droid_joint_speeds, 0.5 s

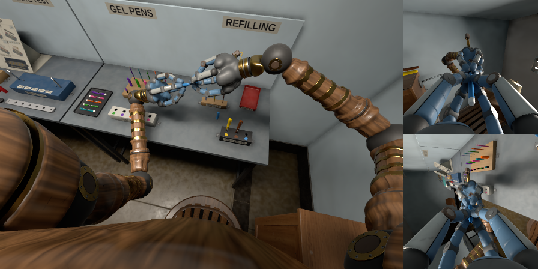R joints 41 67 -82 122 87 -49 -146, 558 139 327, 2 87 -50, -76 -31 -57, 5, tips 0 -12 179, 12 0 179, 0 13 179, -13 0 178. L joints 33 10 -11 95 127 -102 155, 560 203 292, -2 -87 50, 67 36 65, 7, tips 0 13 179, 13 0 179, 0 -14 178, -13 0 179. Torso joints 366. Camera 100 14 773, 47 10 -88, 22 -98 0

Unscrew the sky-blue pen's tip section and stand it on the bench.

[0.18, 0.01, 0.05, 0.07, 0.15, -0.05, -0.08, 1.00, 0.000, 0.000, 0.000, 0.000, 0.000, 0.000, 0.000, 0.000, 0.000, 0.000, 0.000, 0.000, 0.00, 0.00, 0.00, 0.01, 0.00, 0.00, 0.01, 1.00, 0.000, 0.000, 0.000, 0.000, 0.000, 0.000, 0.000, 0.000, 0.000, 0.000, 0.000, 0.000, -0.003]
